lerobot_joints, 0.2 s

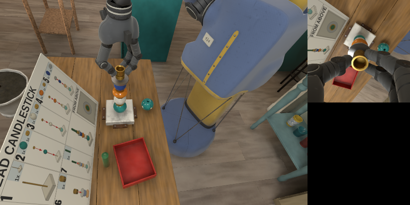R joints 138 18 -113 106 -70 41 -7, 667 13 264, 0 1 -100, -100 -6 0, 21, tips 0 -23 176, 15 20 177, -15 22 178. Torso joints 465. Camera 862 399 663, -44 -44 -79, -82 54 16
{"j1.pos": 137.5, "j2.pos": 18.0, "j3.pos": -113.2, "j4.pos": 106.0, "j5.pos": -70.0, "j6.pos": 40.8, "j7.pos": -7.1, "grip.pos": 14, "thumb_x.pos": 0.0, "thumb_y.pos": -22.6, "thumb_z.pos": 176.0, "index_x.pos": 15.2, "index_y.pos": 20.4, "index_z.pos": 177.4, "middle_x.pos": -15.2, "middle_y.pos": 21.5, "middle_z.pos": 177.5, "t1.pos": 464.9}

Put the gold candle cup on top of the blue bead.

{"j1.pos": 135.7, "j2.pos": 18.4, "j3.pos": -111.0, "j4.pos": 105.6, "j5.pos": -72.9, "j6.pos": 40.0, "j7.pos": 18.0, "grip.pos": 4, "thumb_x.pos": 0.0, "thumb_y.pos": -10.3, "thumb_z.pos": 171.6, "index_x.pos": 15.2, "index_y.pos": 11.3, "index_z.pos": 174.3, "middle_x.pos": -15.2, "middle_y.pos": 10.8, "middle_z.pos": 173.9, "t1.pos": 464.7}
